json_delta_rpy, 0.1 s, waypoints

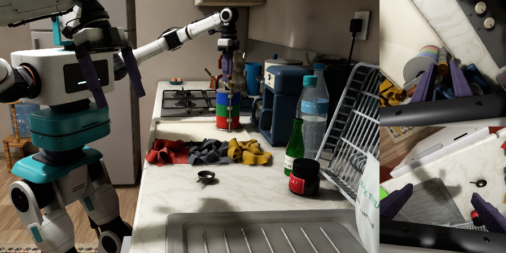R 508 -241 270, 38 0 -93, 0 100 0, 128. L 447 509 212, 0 0 -100, -7 100 0, 31. Base. Camera 1061 -867 446, -48 83 -29, 86 50 0

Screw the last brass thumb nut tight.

{"right": {"position": {"x": 0.1, "y": 0.1, "z": 0.0}, "rotation": {"roll": 0.0, "pitch": 0.6, "yaw": 0.0}}, "left": {"position": {"x": -0.4, "y": -0.3, "z": 0.1}, "rotation": {"roll": 0.0, "pitch": -0.1, "yaw": 34.5}}, "base": {"forward": -0.5, "left": 0.0, "turn_left": 0.0}}
